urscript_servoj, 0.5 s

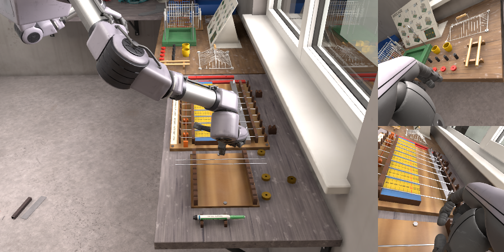R joints -25 63 79 125 -37 -70, 325 -544 63, 8 21 -97, 92 36 15, 4, tips 15 33 108, 22 60 110, 5 44 74, -11 40 66, -27 37 59. L joints 1 27 112 23 -75 10, 487 385 190, 0 0 -100, -100 0 0, 96, tips 15 12 123, 26 -105 124, 5 -106 125, -16 -106 122, -40 -102 103. Torso joints 571. Base. Camera -364 -1188 743, 54 65 -53, 76 -65 -1
servoj([-0.4429, 1.0965, 1.3815, 2.1772, -0.6395, -1.2216]) # right
rq_move(244) # right
set_thumb([0.015, 0.033, 0.108]) # right
set_index([0.022, 0.060, 0.110]) # right
set_middle([0.005, 0.044, 0.074]) # right
set_ring([-0.011, 0.040, 0.066]) # right
set_little([-0.027, 0.037, 0.059]) # right
servoj([0.0259, 0.4732, 1.9555, 0.3966, -1.3011, 0.1758]) # left
rq_move(0) # left
set_thumb([0.015, 0.012, 0.123]) # left
set_index([0.026, -0.105, 0.124]) # left
set_middle([0.005, -0.106, 0.125]) # left
set_ring([-0.016, -0.106, 0.122]) # left
set_little([-0.040, -0.102, 0.103]) # left
set_torso([0.571])
set_base([0.000, 0.000, 0.0000])

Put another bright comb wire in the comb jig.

servoj([-0.3988, 1.0457, 1.2679, 2.2029, -0.7079, -1.3248]) # right
set_index([0.022, 0.061, 0.110]) # right
servoj([0.0260, 0.4731, 1.9556, 0.3948, -1.3016, 0.1753]) # left
set_base([0.000, 0.000, -0.0002])
